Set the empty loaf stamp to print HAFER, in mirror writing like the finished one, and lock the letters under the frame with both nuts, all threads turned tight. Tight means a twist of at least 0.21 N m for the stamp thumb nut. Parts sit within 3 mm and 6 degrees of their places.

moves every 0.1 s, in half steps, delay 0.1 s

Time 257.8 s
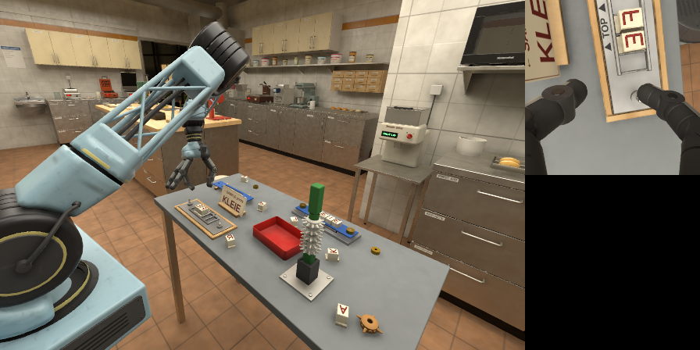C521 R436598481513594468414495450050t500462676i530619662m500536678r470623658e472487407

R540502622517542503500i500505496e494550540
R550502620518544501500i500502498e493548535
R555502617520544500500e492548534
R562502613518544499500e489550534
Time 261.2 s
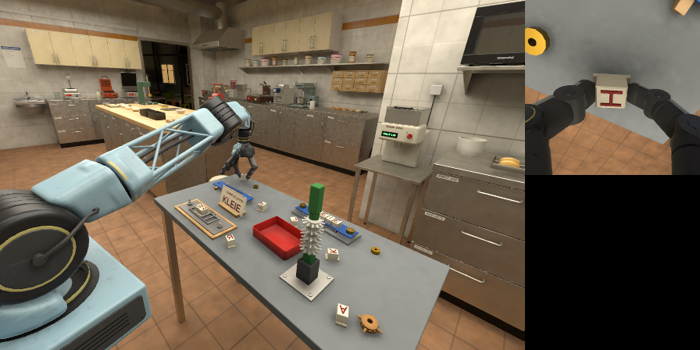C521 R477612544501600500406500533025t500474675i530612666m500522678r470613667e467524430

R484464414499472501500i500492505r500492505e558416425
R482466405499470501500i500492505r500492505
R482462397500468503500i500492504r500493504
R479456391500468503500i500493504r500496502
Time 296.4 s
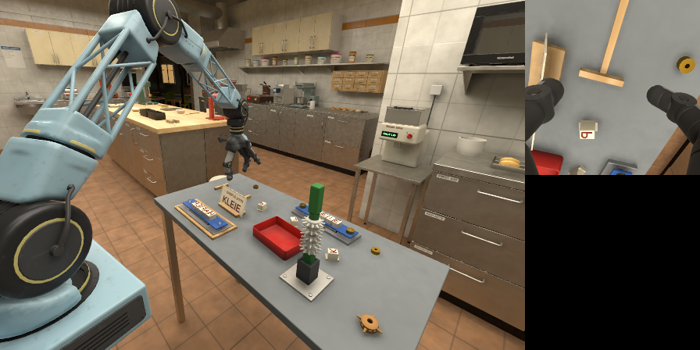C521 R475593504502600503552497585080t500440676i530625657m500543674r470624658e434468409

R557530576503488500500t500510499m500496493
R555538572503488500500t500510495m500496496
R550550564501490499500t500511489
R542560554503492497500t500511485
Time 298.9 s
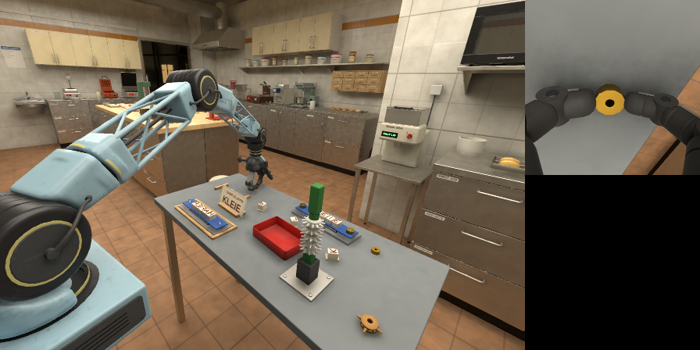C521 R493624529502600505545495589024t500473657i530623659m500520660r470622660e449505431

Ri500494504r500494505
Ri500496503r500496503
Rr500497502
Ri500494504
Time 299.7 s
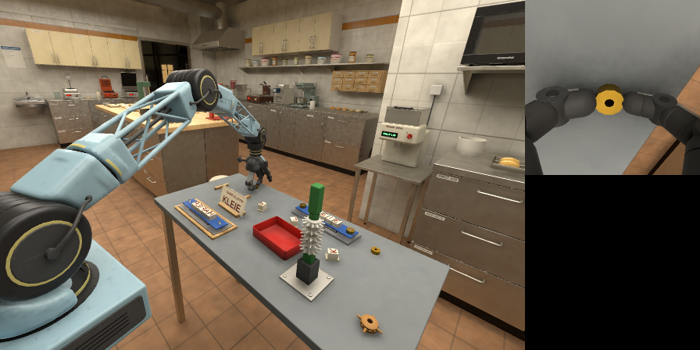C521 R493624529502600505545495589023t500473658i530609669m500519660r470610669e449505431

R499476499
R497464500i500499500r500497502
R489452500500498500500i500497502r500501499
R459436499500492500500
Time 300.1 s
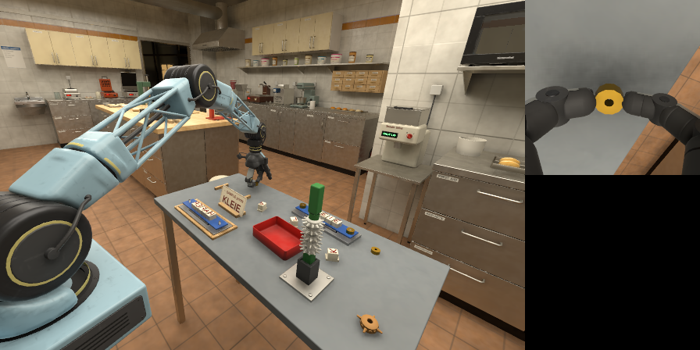C521 R493618529503600505545494589023t500473658i530608670m500519660r470606672e448502430

R422430493500486500500i500496502r500501499
R390452486500482500500i500498501r500498501
R376482477497478500500
R373500460497476500500i500497501r500497502
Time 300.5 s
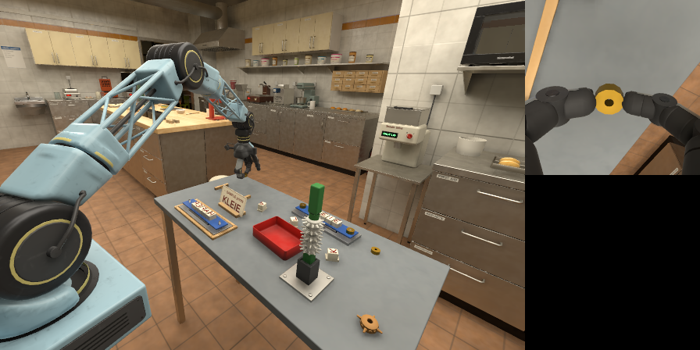C521 R476608527502600506536494593023t500473658i530604672m500519660r470606671e441490426

R376498443499474501500
R384496429499474501500
R391498422499472501500t500503498i500498501r500499500
R397500414499472501500
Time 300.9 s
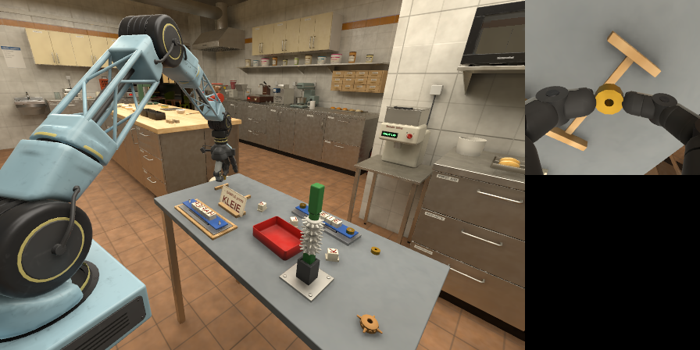C521 R451607515501600506517494598023t500473658i530601673m500519660r470604672e430476419

R404498404500474500500
R415498395499474501500r500498501
R426500390499474501500
R449504390499478501500
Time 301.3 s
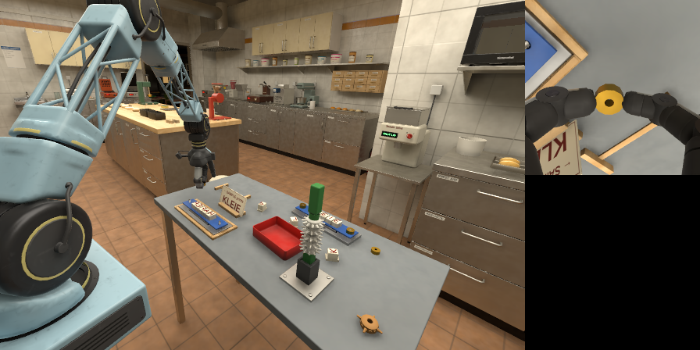C521 R430608492500600506495494600023t500473658i530600674m500519660r470602673e422460403

R462508400497482500500
R477516429497488500500
R489520460
R497516483
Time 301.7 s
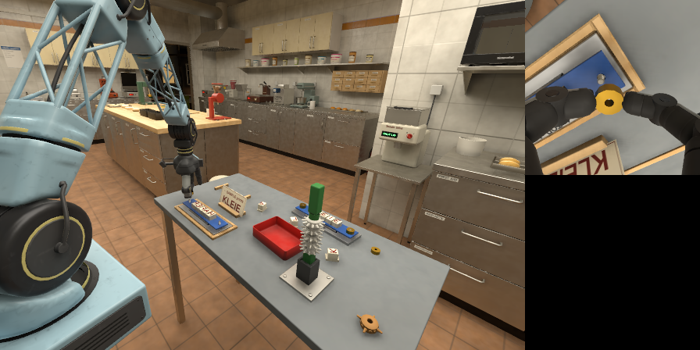C521 R424610477500600506486494599023t500473657i530600674m500519660r470601673e420454397

R499506496499500501500
R500500500
hold
hold
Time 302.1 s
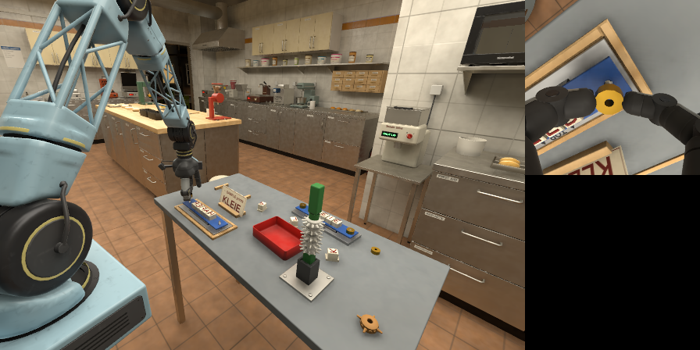C521 R424611476499600506486494599023t500473657i530600674m500519660r470601673e420454397

hold
R500506500497500500500
R500514500493500499500
R500518500494500500500
R499514501
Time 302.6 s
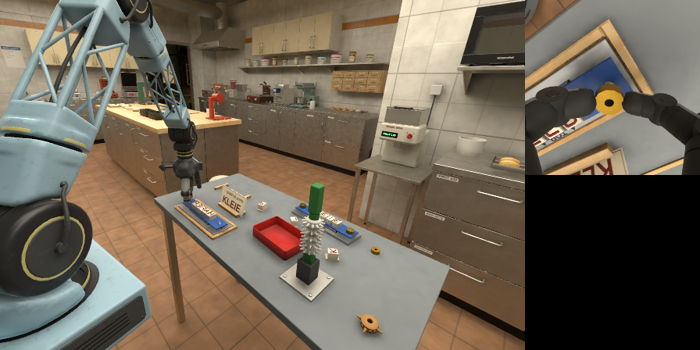C521 R424613476500600503486497599023t500473657i530600674m500519660r470601673e420456399

R500510500
R500510500
R500510500
R500506500500506500500
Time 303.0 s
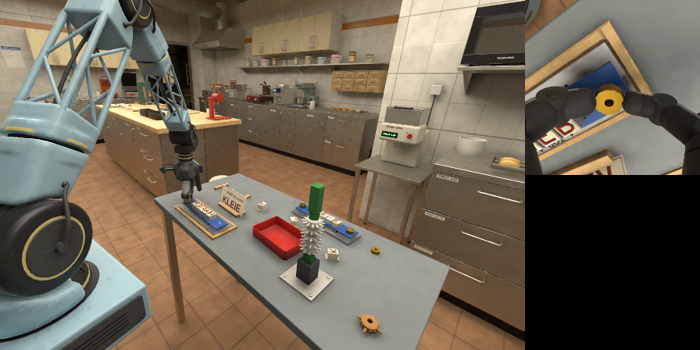C521 R424616476499600502486498599023t500473657i530600674m500519660r470601673e421457401

R500504500500534500500
R501502501500564500500
R501500501500578500500
R500500500500576500500
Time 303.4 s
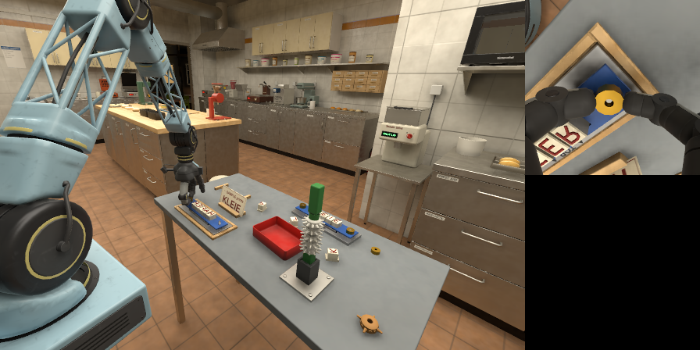C521 R424617476500600502509498600023t500473657i530600674m500519660r470601673e418458402

R500498500500554500500e484500501
R500498500500526500500
hold
R500500500
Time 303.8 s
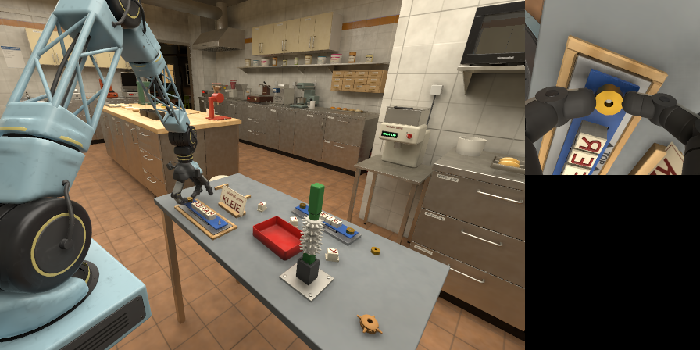C521 R424617476500600502547498588023t500473657i530600674m500519660r470601673e414458402

Rt500503499m500496498r500499500
Rt500501500m500498499
R500498500t500499500m500500501r500501500
R500498500501500499500m500501500r500501500
R499502499503500497500t500499500
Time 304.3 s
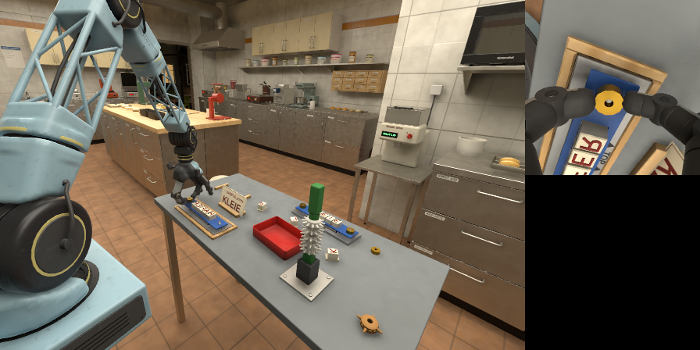C521 R424616476500600502547498588024t500472658i530600674m500519661r470602673e413458402

R480502492m500501499e497496494
R456502482t500498500m500502500e501492487
R467500482t500497500m500502499e508492489
R510502487t500498500e520496494
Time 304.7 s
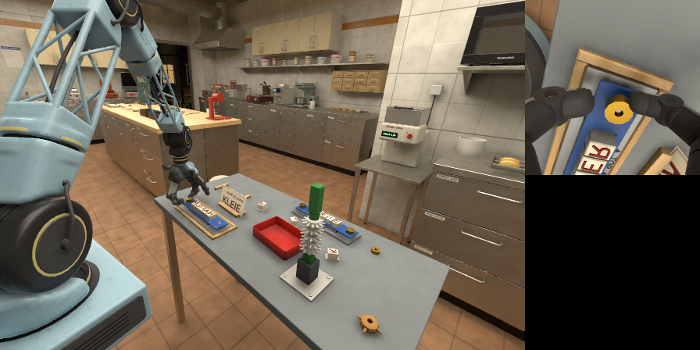C521 R419617474502600504547496588032t500471657i530600674m500526662r470602673e413457401

R542500483t500499500e527494493
R545502463t500501500m500496498e525490483
R540500483m500493497e524498493
R545500537m500491496e527518518
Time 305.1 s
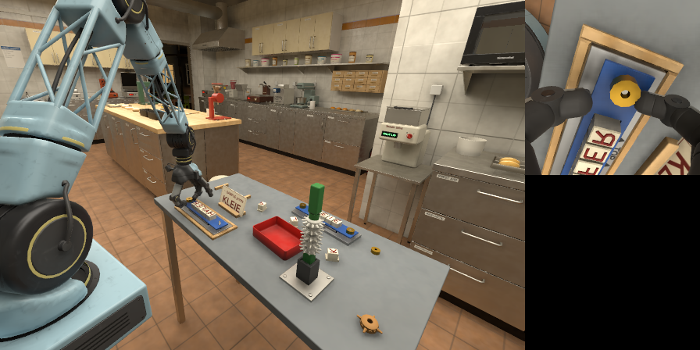C521 R425617470502600503547496588037t500470657i530600674m500530662r470602673e417456399

R523500559i500502499m500494498r500501499e513522530
R480502534t500501500i500513493m500502500r500512492
R449498520i500514491m500503501r500514491
R446500540t500504500i500511493
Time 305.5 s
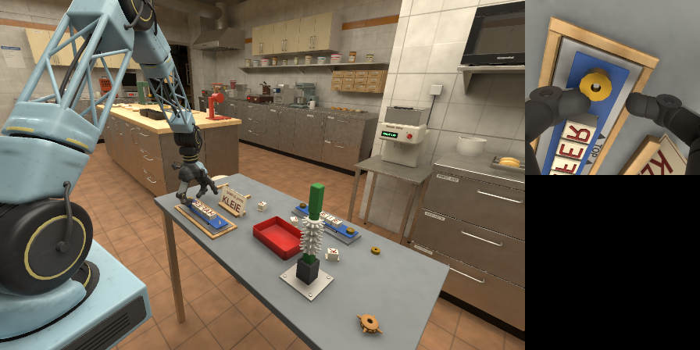C521 R427617477501600503546497589033t500467659i530607670m500523659r470607670e420458402

R456502521t500507498i500505496m500502501
R460500463t500508498
R482498436i500502498r500502499
R518498462t500501500i500506496r500505496
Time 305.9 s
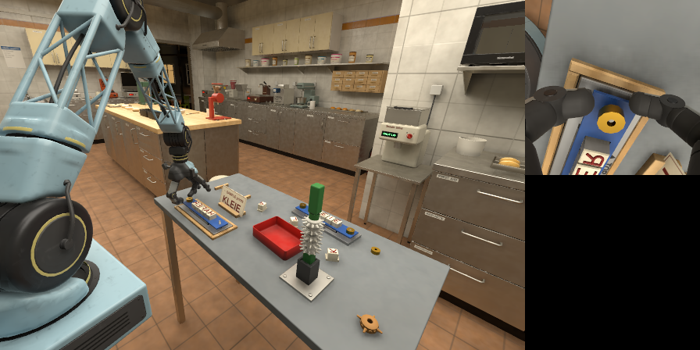C521 R418617476502600503546496588030t500472657i530614665m500525660r470615665e414458403

R545502480i500507495r500506495
R549502465
R545500483t500499500m500494499
R547502535m500493498
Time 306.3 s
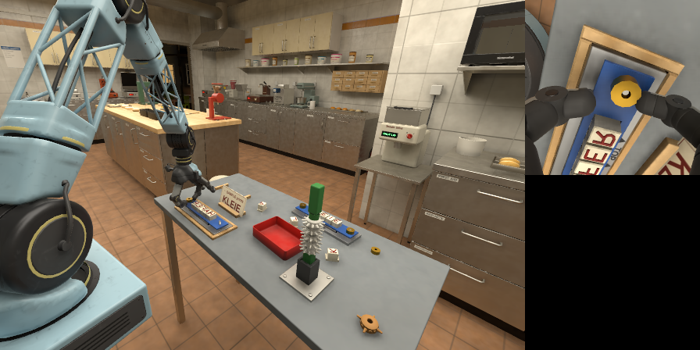C521 R425617470502600503546496588035t500472658i530620661m500531661r470621660e417455399

R523502559i500502498
R480502534i500505496m500499500r500502499
R451496521m500501500
R445498541r500501499
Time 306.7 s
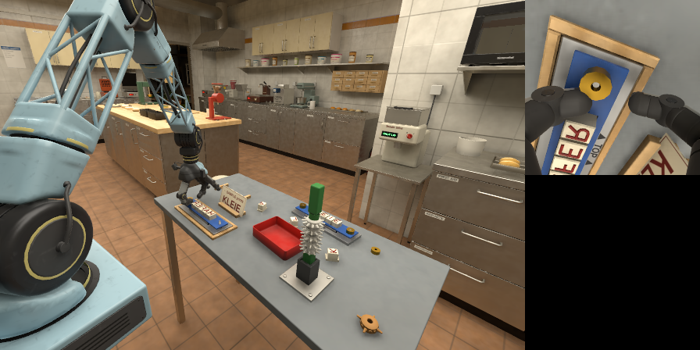C521 R427617477501600503546497589034t500468659i530620661m500525660r470623658e420458402

R455502523t500506498
R460502463t500508498r500503498
R480498438t500506499r500504496
R518496462t500502500i500503497r500503497
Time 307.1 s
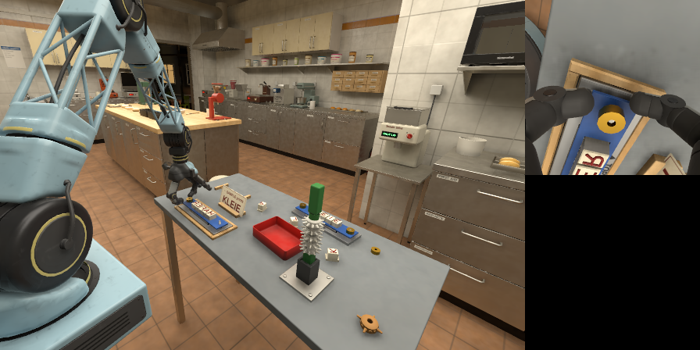C521 R418617475502600503546496588031t500472658i530622659m500526660r470622659e414458403

R545502480t500499500
R549502465t500499500m500496499
R544500484
R545500537m500492498
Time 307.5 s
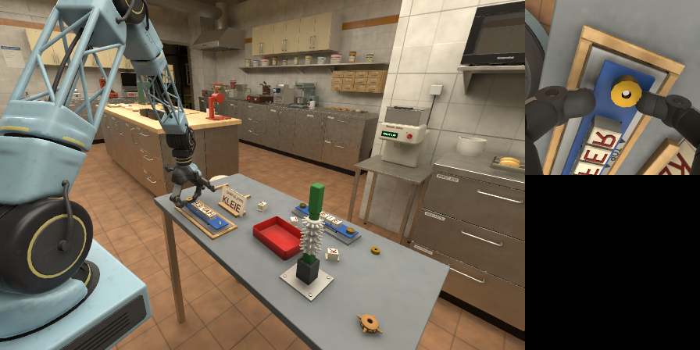C521 R425617470502600503546496588035t500472658i530622659m500531661r470624657e417456399

R524502558m500495499
R482502533m500499500
R451498521501500499500m500501500
R443498542
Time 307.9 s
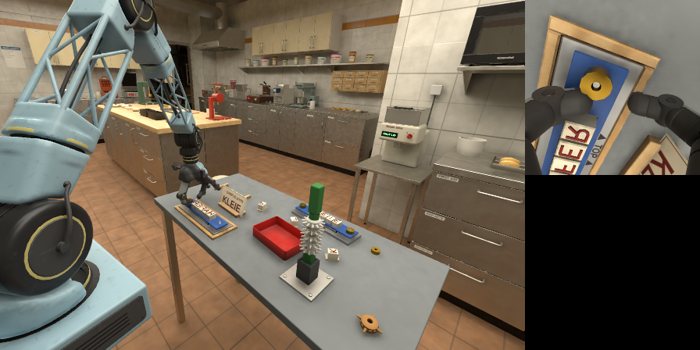C521 R428617477501600503546497589033t500468659i530622659m500524660r470624657e420459402

R455500523t500506498
R460500463t500508497
R482500436
R520498463t500501500
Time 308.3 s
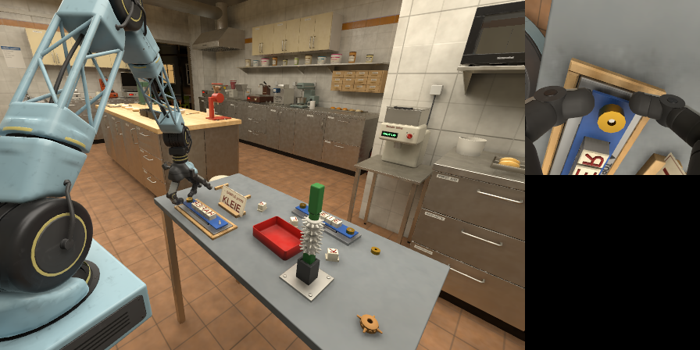C521 R418617475502600503547496588030t500472657i530622659m500526660r470624657e414458403

R545502480
R549502465
R542500483t500499500m500495499
R545500537m500493498
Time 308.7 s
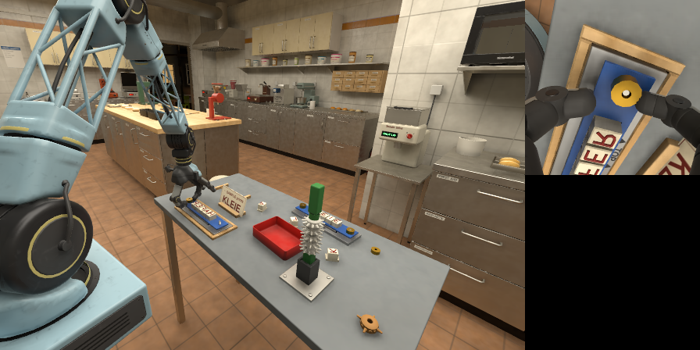C521 R426617470502600504547496588033t500472658i530622659m500529661r470624657e418456399

R524502558
R482502533i500504496m500499500
R451498521
R446498542t500503500m500501500
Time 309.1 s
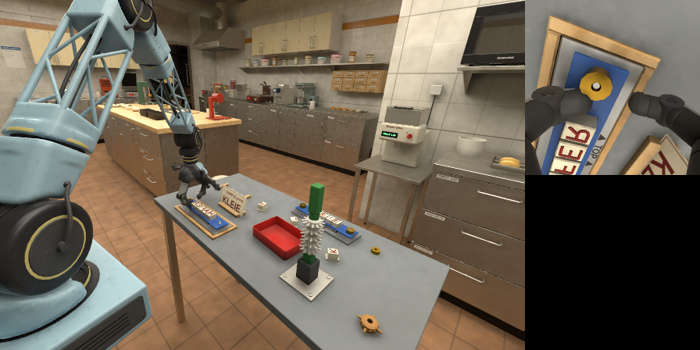C521 R427617477501600503546497589034t500468659i530622659m500525660r470624657e420459403

R473502530
R504502482t500508498
R516500456t500508498
R514500469
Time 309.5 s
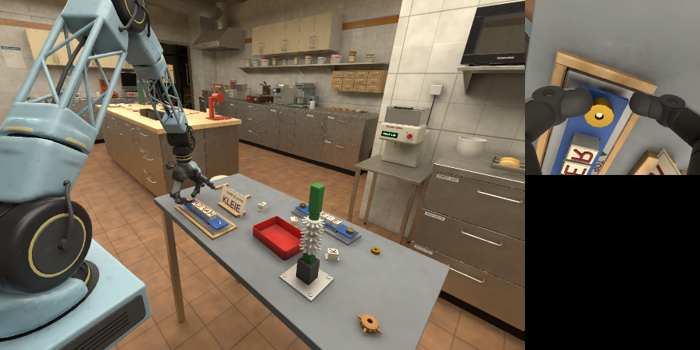C521 R423618478502600503547496588032t500470658i530622659m500526660r470624657e416459404

hold
hold
R496498499
R473500490
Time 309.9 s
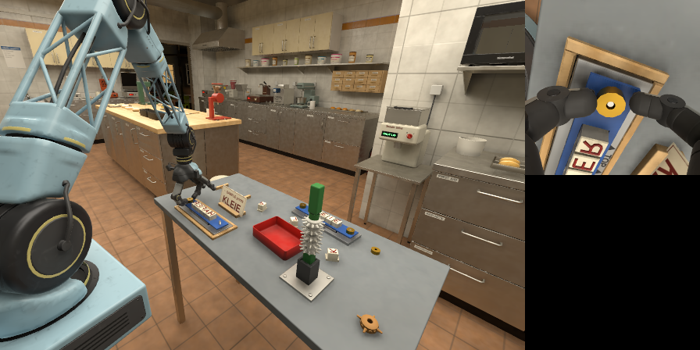C521 R424618476502600504547496588029t500474658i530622659m500526660r470624657e416458402

R456500482t500501499
R483500483t500499500
R528500489t500497501
R549500476m500497499
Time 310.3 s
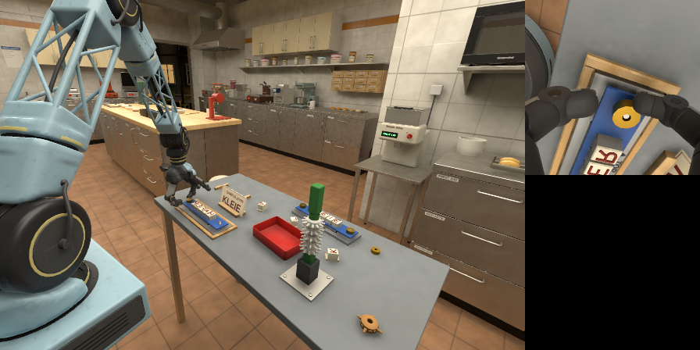C521 R421617474502600504546496589033t500474657i530622659m500530661r470624657e415457401

R545500466m500495499
R542500503m500493498
R544502552m500493498
R510502555m500498499
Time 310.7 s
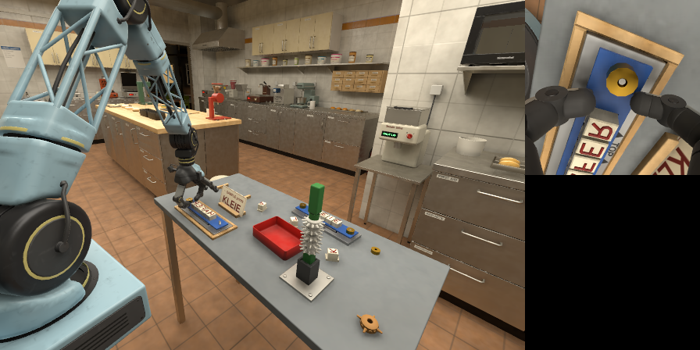C521 R429617473502600504546496588030t500472658i530622659m500525660r470624657e419456399

R466500525m500501500
R445498524
R446500540
R455504503t500507498
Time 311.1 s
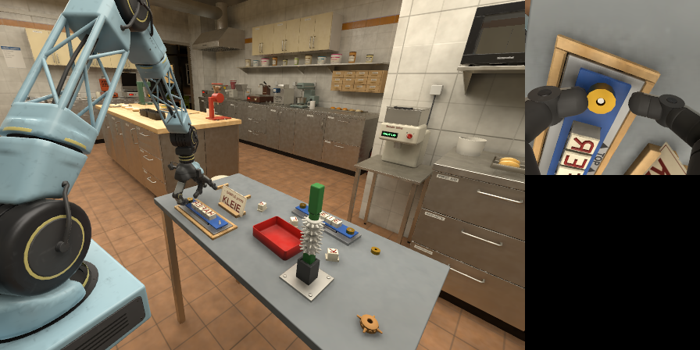C521 R422617480502600503546496589036t500466659i530622659m500525660r470624657e416460404

R466504449t500508497
R496500442t500505498
R533498473t500502500
R549502476t500499501
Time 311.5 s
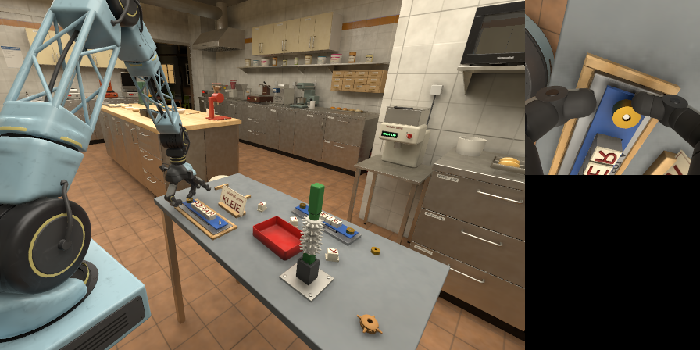C521 R419617474502600504546495589033t500473657i530622659m500530661r470624657e414457401

R545500466m500495499
R542498503m500494499
R541500552m500494498
R508502554m500498499
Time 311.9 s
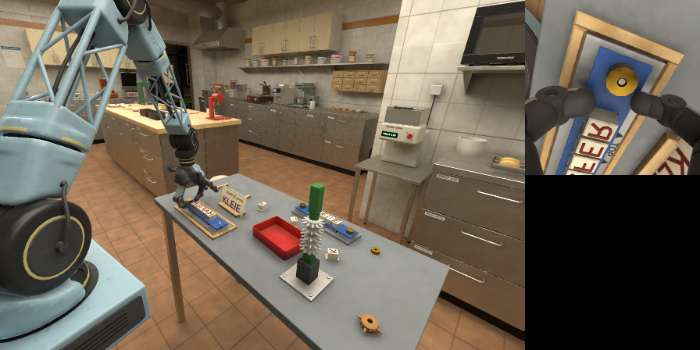C521 R429617473502600504546496588030t500472658i530622659m500526660r470624657e419456400

R467502524m500501500
R446500525
R448502541
R453502504t500507498
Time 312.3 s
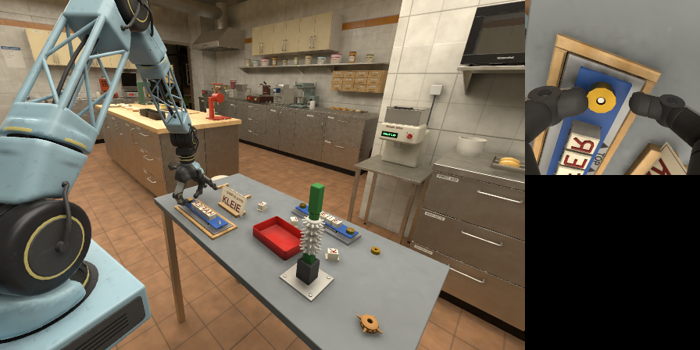C521 R424617479501600503546497589037t500466659i530622659m500526660r470624657e418459403

R465502451t500508498
R494500443t500505499
R533500473t500501500
R549502476t500499501
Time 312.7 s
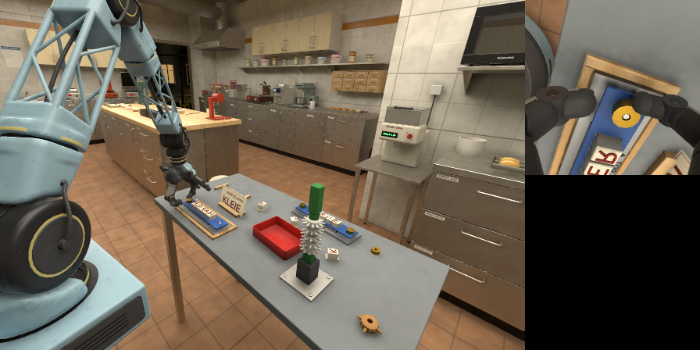C521 R419618474502600504546495589033t500473657i530622659m500529661r470624657e414457401

R544500465m500495499
R535500499m500494498
R530500547t500499500m500493498
R504500552m500498499
